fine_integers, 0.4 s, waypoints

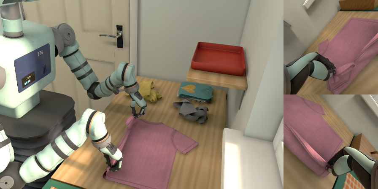R 451 -110 54, -27 0 -96, 96 0 -27, 0, tips 12 37 102, 14 49 105, 3 47 104. L 454 151 102, -27 0 -96, -96 0 27, 0, tips 12 -39 102, 19 -46 105, 4 -45 104. Base. Camera 728 -653 723, -25 82 -52, 95 31 2
45094,-11008,5441,-20724,-20805,2803,0,1208,3695,10227,1369,4895,10464,252,4690,10413,45377,15135,10186,20769,-20799,-2858,0,1245,-3930,10204,1928,-4631,10513,383,-4504,10430,0,0,0

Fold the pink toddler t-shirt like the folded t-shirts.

46910,-11011,4883,-20233,-20337,3615,0,1613,5975,9004,1684,3037,9633,350,3925,10016,49567,15241,8711,20366,-20224,-3720,0,1616,-6194,8905,1594,-2747,9567,352,-3709,9996,-1,3,2
